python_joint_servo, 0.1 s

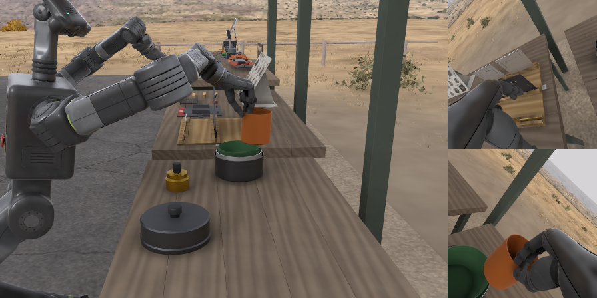R joints 134 49 -108 110 -113 66 -112, 582 -194 224, 26 0 -97, 97 0 26, 0, tips 15 39 124, 24 54 125, 7 53 126, -10 42 57, -22 41 52. L joints 121 55 -75 115 82 -95 59, 477 218 253, 0 0 -100, -100 0 0, 96, tips 15 12 123, 23 -106 124, 6 -106 125, -10 -40 66, -21 -39 60. Torso joints 177. Camera -15 -1311 511, 41 86 -30, 90 -43 -1
right.servo_j([2.340, 0.847, -1.877, 1.919, -1.981, 1.154, -1.950])
right.gripper.move(0.000)
right.move_thumb(0.015, 0.039, 0.124)
right.move_index(0.024, 0.054, 0.125)
right.move_middle(0.007, 0.053, 0.126)
right.move_ring(-0.010, 0.042, 0.057)
right.move_little(-0.022, 0.041, 0.052)
left.servo_j([2.104, 0.960, -1.310, 2.012, 1.436, -1.664, 1.025])
left.gripper.move(0.096)
left.move_thumb(0.015, 0.012, 0.123)
left.move_index(0.023, -0.106, 0.124)
left.move_middle(0.006, -0.106, 0.125)
left.move_ring(-0.010, -0.040, 0.066)
left.move_little(-0.021, -0.039, 0.060)
torso.move(0.177)

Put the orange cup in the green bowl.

right.servo_j([2.362, 0.734, -1.866, 1.953, -1.974, 1.214, -1.817])
right.gripper.move(0.001)
right.move_thumb(0.017, 0.055, 0.118)
right.move_index(0.022, 0.047, 0.122)
right.move_middle(0.006, 0.043, 0.121)
right.move_ring(-0.010, 0.043, 0.056)
right.move_little(-0.022, 0.042, 0.051)
left.servo_j([2.103, 0.961, -1.311, 2.013, 1.435, -1.663, 1.026])
